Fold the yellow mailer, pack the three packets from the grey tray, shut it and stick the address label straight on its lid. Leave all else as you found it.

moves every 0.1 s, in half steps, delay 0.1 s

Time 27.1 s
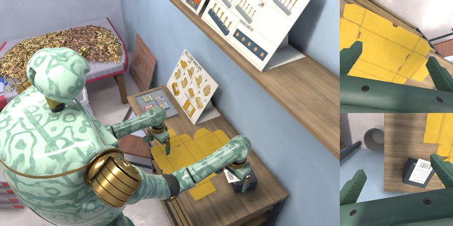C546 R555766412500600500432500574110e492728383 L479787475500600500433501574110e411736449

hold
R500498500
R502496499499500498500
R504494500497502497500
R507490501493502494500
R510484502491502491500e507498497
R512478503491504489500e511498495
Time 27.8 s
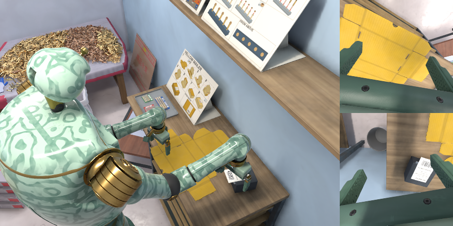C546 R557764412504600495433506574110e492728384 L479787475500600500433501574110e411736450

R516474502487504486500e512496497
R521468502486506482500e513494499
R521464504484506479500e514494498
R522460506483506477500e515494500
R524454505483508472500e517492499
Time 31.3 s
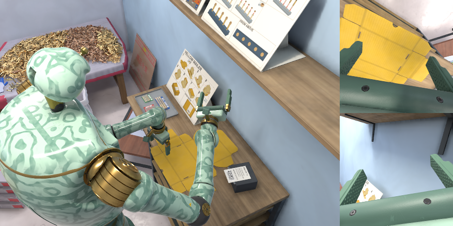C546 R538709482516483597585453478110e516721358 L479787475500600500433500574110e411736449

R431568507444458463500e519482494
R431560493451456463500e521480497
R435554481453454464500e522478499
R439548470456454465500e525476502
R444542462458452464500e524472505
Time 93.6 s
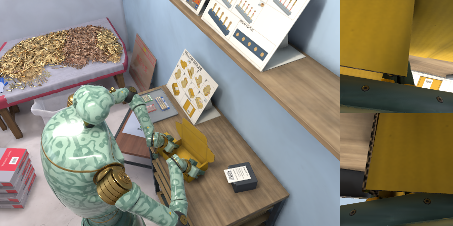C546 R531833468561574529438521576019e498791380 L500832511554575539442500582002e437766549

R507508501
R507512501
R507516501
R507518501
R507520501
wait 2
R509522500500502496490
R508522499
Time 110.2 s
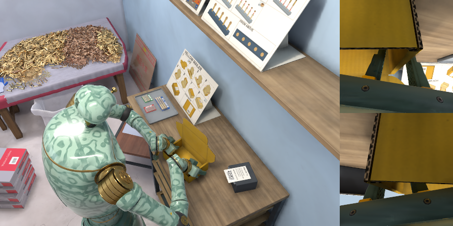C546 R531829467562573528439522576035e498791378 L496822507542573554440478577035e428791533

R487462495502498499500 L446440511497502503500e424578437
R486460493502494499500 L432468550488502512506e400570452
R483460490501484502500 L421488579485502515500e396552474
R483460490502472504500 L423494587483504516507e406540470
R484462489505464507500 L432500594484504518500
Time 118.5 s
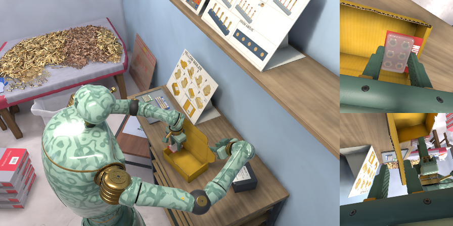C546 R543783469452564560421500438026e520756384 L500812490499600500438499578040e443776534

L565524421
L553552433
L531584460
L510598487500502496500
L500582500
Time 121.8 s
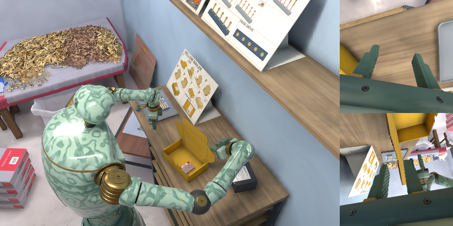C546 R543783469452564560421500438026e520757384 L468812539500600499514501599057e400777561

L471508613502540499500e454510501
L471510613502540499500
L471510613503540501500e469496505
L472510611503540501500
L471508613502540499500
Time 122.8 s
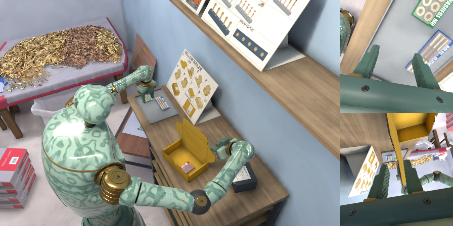C546 R543783469452564560421500438026e520756384 L454817595500600499574501567057e393779561

L474508604502538499500
L482506567503524501500
hold
L499498503
hold
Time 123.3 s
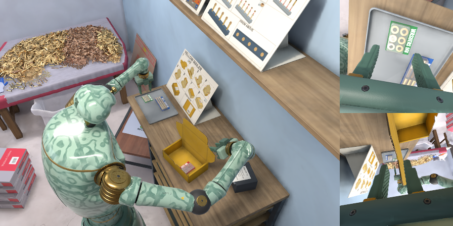C546 R543783469452564560421500438026e520756384 L449819615500600499589501546057e400774563

L501498502502500499500
hold
L499520503
L500558504
L501576506500502500500
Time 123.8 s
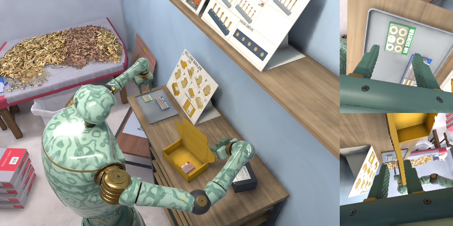C546 R543783469452564560421500438026e520756384 L449820615500600500589500546057e400774563

L502564504
L500540500
L499522498
L498512501
hold
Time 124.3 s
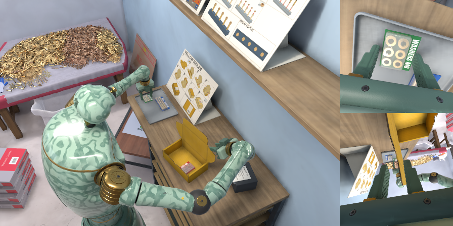C546 R543783469452564560421500438026e520756384 L449834616500600500589500546057e403777561

hold
L499498498
L499498498500500500496
hold
L500498500500500500496
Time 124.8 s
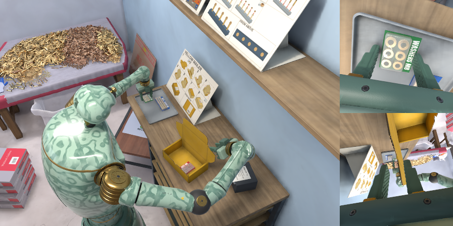C546 R543783469452564560421500438026e520756384 L449835616500600500589500546053e403777561

hold
L499500498500500500496
hold
L498498501500500500496
L498498501
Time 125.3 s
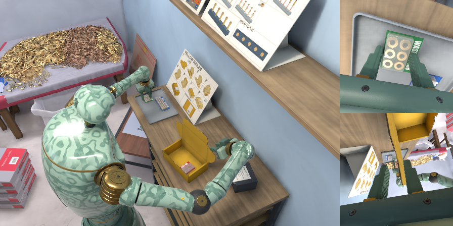C546 R543783469452564560421500438026e520756384 L449835616500600500589500546041e403777561

L500498500502500499496
hold
L499500498500500500496
hold
hold
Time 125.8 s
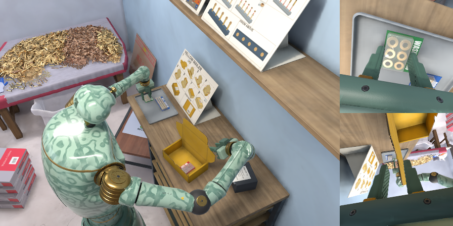C546 R543783469452564560421500438026e520756384 L449835616500600500589500546040e402777561

L498482501
L499460498
L502430490
L507414475
L512430442498498501500
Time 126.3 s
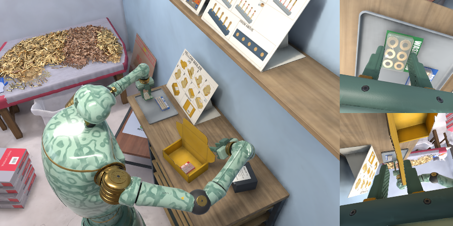C546 R543783469452564560421500438026e520756384 L450825614500600501589499546040e399776562

L519460410498496501500
L522484392498494501500
L523490389497492499500
L525492388496492500500
L525492388496492500500
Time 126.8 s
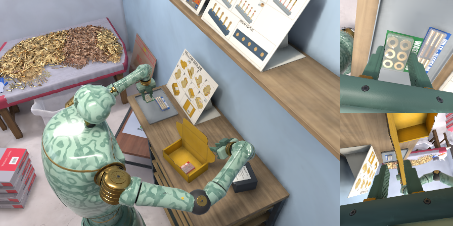C546 R543783469452564560421500438026e520756384 L455816591500600502587499550040e391781560

L527492388498492501500e496502500
L524490387498492501500e504500500
L526490386497492499500e513498501
L525490388497492499500e521494502
L524492387497492499500e531494501
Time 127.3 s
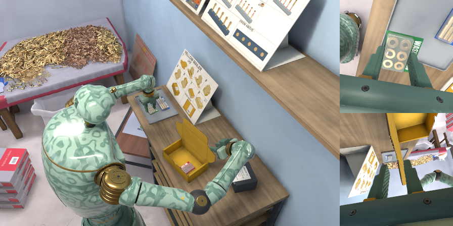C546 R543783469452564560421500438026e520756384 L462814562500600501583499556040e393780560

L526490386498492501500e541494499
L526490386498492501500e549488502
L527490388497494499500e557482501
L533492391497494499500e568488490
L543492395e581496475
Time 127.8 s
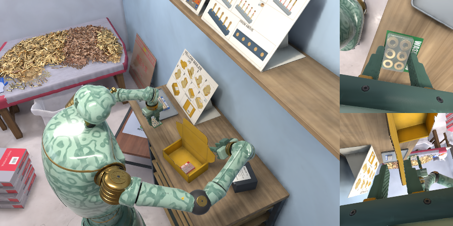C546 R543783469452564560421500438026e520756384 L468812534500600501579499561040e406777560

L557494401e592502461
L567498409e593502452
L574498415e591502444
L576498414e590492442
L574498415e585484440
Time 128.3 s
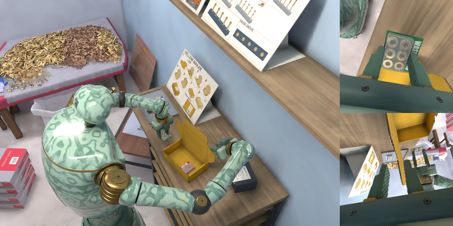C546 R543783469452564560421500438026e520757384 L485812509499600500579500562040e430777547

L573502417e577490431
L562524427e552514425
L550554441e529538422
L529582467e496554436
L510598489e475558454
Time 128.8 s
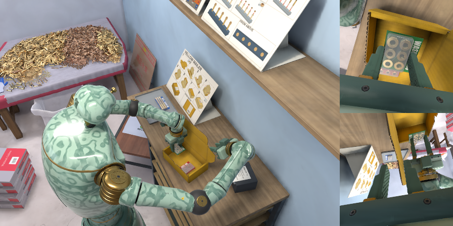C546 R543783469452564560421500438026e520756384 L501819491499600500579501562040e442781529

L500580500501500497500e473546475
L496552502
L498526501
L498512501500500500514
L498504501
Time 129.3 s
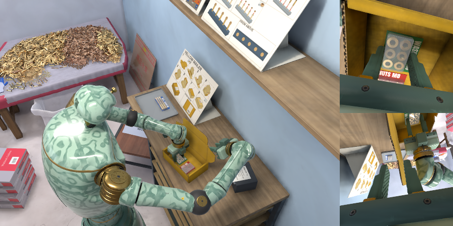C546 R544783469452564560421500438026e520757384 L501834491500600500578500562040e438788525

hold
L500500500
hold
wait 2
L500452500
L498406501
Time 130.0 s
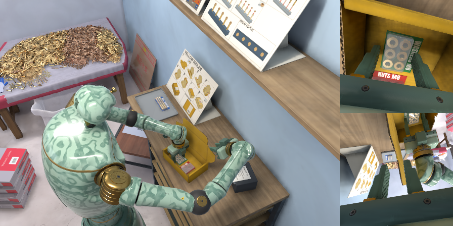C546 R543783469452564560421500438026e520757384 L501834491499600500578500562054e439787526

L492386506
L481398517
L460428544
L439464569500502500500
L424488586498506501500e428496580
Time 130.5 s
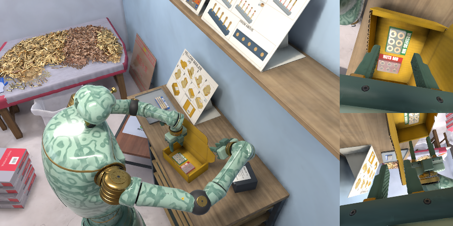C546 R544783469452564560421500438026e520757384 L496811497501600500579499562054e438775542

L423496587499508503500e417504570
L423500587501506502500e413502565
L423500587501506502500e409498560
L435502595499508503500e410498549
L451504602499508503503e418500536
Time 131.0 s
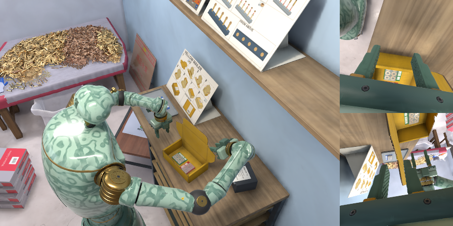C546 R543783469452564560421500438026e520757384 L478810517501600500582499558054e419776555

L472510611501506502500e434502523
L492512611503506501500e455504511
L503510615503506501500e471504504
L504510617501508502500e480506500
L503512615500508500500
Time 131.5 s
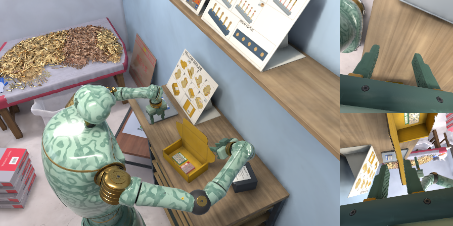C546 R543783469452564560421500438026e520756384 L472812548500600500586500552057e403777561

L504512617502506499500
L503512615504506498500
L505510614502506499500
L505510614503506501500e532500493
L505510616503508501500
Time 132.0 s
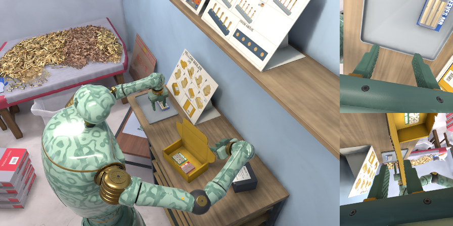C546 R543783469452564560421500438026e520756384 L473816578500600499589501546057e406777560

L505510614504508498500
L506508607504506498500
L501504567
L501500526
hold
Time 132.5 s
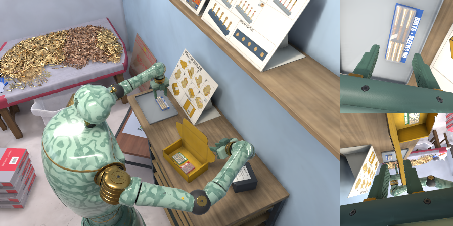C546 R544783469452564560421500438026e520756384 L474818601500600499591501542057e416771560

hold
L501540502502502499500
L502578504
L501580502
L501554502
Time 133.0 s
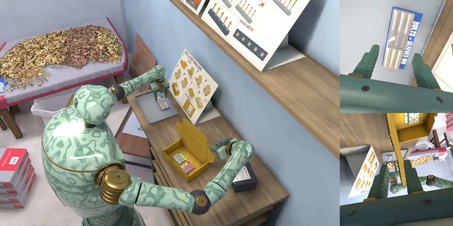C546 R543783469452564560421500438026e520757384 L475828602500600500591500541057e417773558

L500532500
L499518498
L499508498
hold
hold
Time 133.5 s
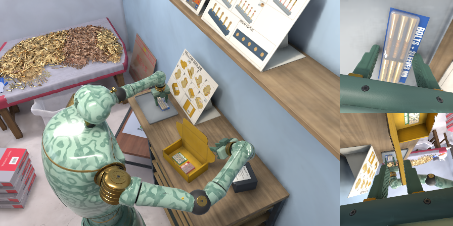C546 R543783469452564560421500438026e520756384 L475835602500600500591500541057e418774557

L500498500500500500496
hold
L500498500500500500496
hold
L499498498500500500496
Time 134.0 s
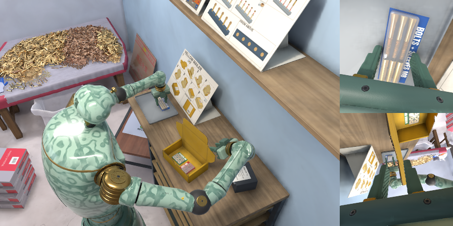C546 R543783469452564560421500438026e520756384 L475835602500600500591500541049e418774557

hold
L500500500500500500496
L498500501
L500498500500500500496
hold
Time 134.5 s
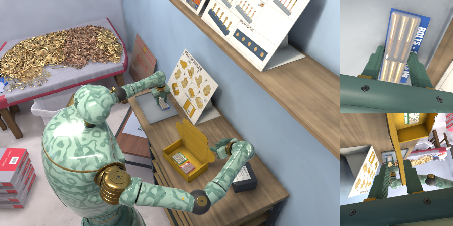C546 R543783469452564560421500438026e520756384 L475835602500600500591500541039e418774557

L499498498500500500496
hold
hold
hold
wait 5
L500480500
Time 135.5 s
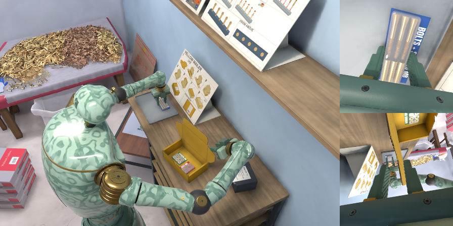C546 R543783469452564560421500438026e520756384 L475835602500600500591500541039e418774557

L499458498
L500428489
L497412473
L495428439500498500500
L491462406498494501500
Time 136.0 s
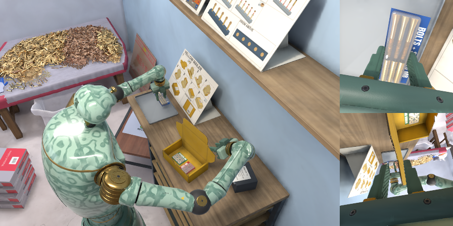C546 R543783469452564560421500438026e520756384 L475818596501600501591499542039e412775559

L492482388498492501500
L491488386496490502500
L491490381496490502500
L489490382496490502500
L492490383496490502500
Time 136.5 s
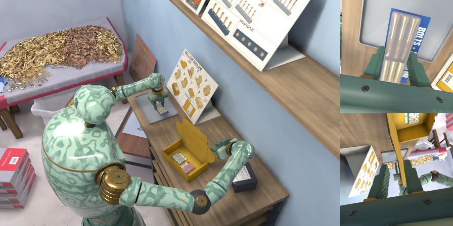C546 R543783469452564560421500438026e520757384 L473815570501600502588499548039e404779559

L491488381498488501500
L490488384498490501500
L489490382497490499500
L495490384496490500500e528498494
L504490385496490502500e544498487
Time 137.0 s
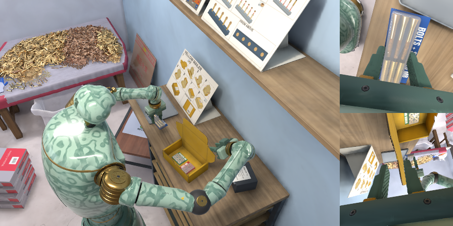C546 R543783469452564560421500438026e520756384 L470813540501600501583499556039e403777560

L525492388498490501500e569498478
L547494398500492500500e586498466
L564496404e594502452
L571496409e590500442
L573498409499498498500e588502432
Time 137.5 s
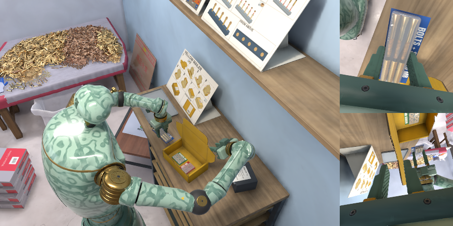C546 R543783469452564560421500438026e520756384 L483812511499600501579500561039e426777550

L574498410e583500426
L575498412e578498419
L575500412e570498412
L570516416e555510406
L562536427
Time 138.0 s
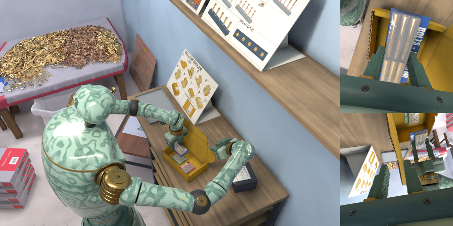C546 R543783469452564560421500438026e520756384 L502813488499600500578500562039e445777528

L537570455
L514592483
L501580497
L498550501
L498526501
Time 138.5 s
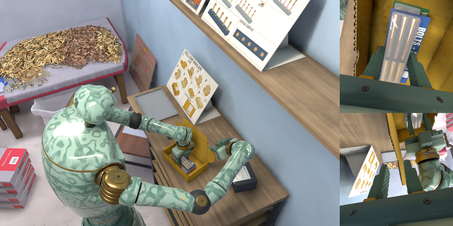C546 R543783469452564560421500438026e520756384 L507831482500600500578500562039e444785517

L498516501500502500514
hold
hold
hold
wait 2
L499468498
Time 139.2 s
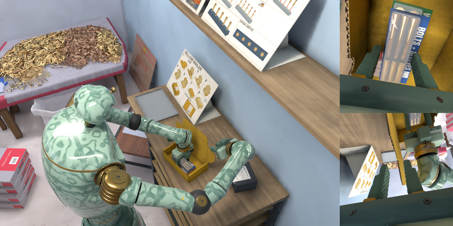C546 R543783469452564560421500438026e520756384 L507833483500600500579500562053e444786517

L497438497
L497424499
L496426500499498498500
L490428507493498494500e503480531
L481436517484500489494
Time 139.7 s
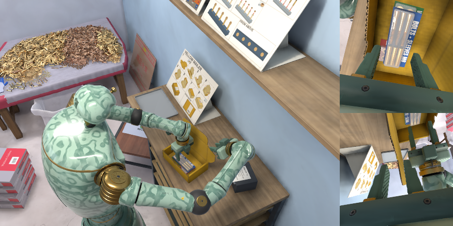C546 R544783469452564560421500438026e520756384 L506815483503600498578499562053e446780522

L470452535476500485500
L460470548471500478484
L453480556468500477500e402556556
R495502504 L453484556468500477485
R481522522 L453484558468500477500
